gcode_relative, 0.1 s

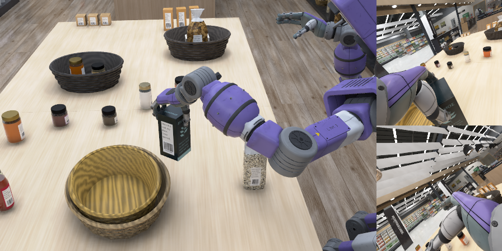R 509 -61 1185, 44 89 -11, 86 -38 34, 96, tips 15 -12 123, 21 106 124, 4 106 125, -13 107 122. L 516 509 1043, 18 -18 -97, -98 -14 -16, 65, tips 16 -6 124, 21 -87 126, 4 -87 125, -13 -86 122. Camera -332 1287 1689, 61 -61 -51, -71 -70 -2

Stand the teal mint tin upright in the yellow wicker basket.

T2 G91 G1 X7.1 Y22.5 Z0.2 A-0.1 B-0.1 C3.9 S50.5
